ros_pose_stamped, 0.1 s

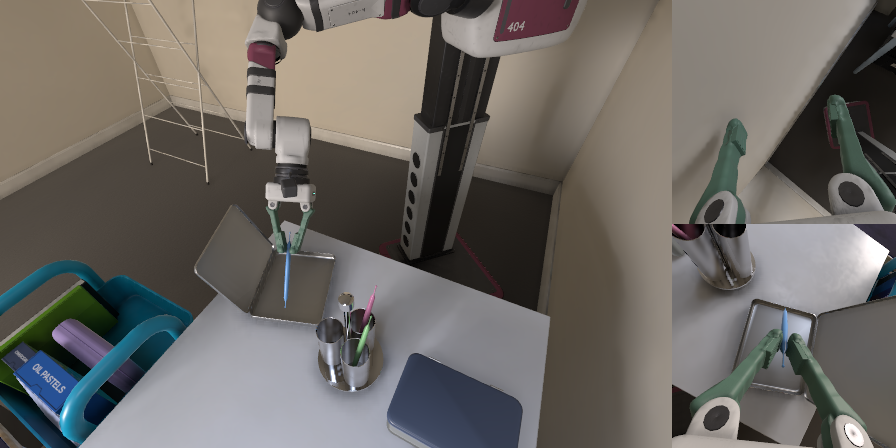R 285 -583 903, 56 -27 -78, -44 -90 0, 6. L 272 287 1286, 45 16 -88, 4 -99 -16, 100. Camera 724 -584 1376, -69 16 -70, 28 96 -6
right_pose: {position: {x: 0.2853, y: -0.5825, z: 0.9029}, orientation: {x: 0.920, y: -0.211, z: 0.321, w: 0.074}}
right_gripper: {position: 0.0065}
left_pose: {position: {x: 0.2715, y: 0.2869, z: 1.2856}, orientation: {x: -0.969, y: 0.000, z: -0.233, w: 0.085}}
left_gripper: {position: 0.1000}

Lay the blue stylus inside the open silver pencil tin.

right_pose: {position: {x: 0.2835, y: -0.5844, z: 0.9007}, orientation: {x: 0.920, y: -0.212, z: 0.322, w: 0.076}}
right_gripper: {position: 0.0004}
left_pose: {position: {x: 0.2726, y: 0.2879, z: 1.2850}, orientation: {x: -0.969, y: 0.000, z: -0.232, w: 0.085}}
